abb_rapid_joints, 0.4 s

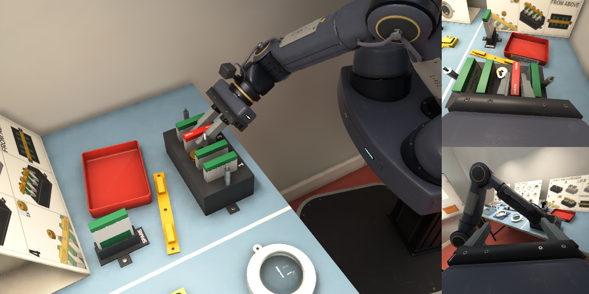R joints 18 -50 -10 139 57 79 91, 222 -141 1185, 55 82 -15, 81 -57 -13, 110. L joints -29 48 7 101 -102 56 -58, 577 15 943, 79 22 -57, 27 -96 0, 21. Torso joints 479. Camera 653 658 1603, -13 -67 -73, -97 22 -3
T_ROB_R: MoveAbsJ [18.4,-49.7,-9.9,139.1,56.7,78.7,91.2], vmax, fine, tool0;
T_ROB_R: g_MoveTo 110.0;
T_ROB_L: MoveAbsJ [-29.0,48.3,7.5,100.9,-101.9,56.3,-57.7], vmax, fine, tool0;
T_ROB_L: g_MoveTo 21.2;
Set_torso [479.2];

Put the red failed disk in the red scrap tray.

T_ROB_L: MoveAbsJ [-29.1,47.9,7.5,101.0,-101.7,56.4,-58.0], vmax, fine, tool0;
T_ROB_L: g_MoveTo 0.2;
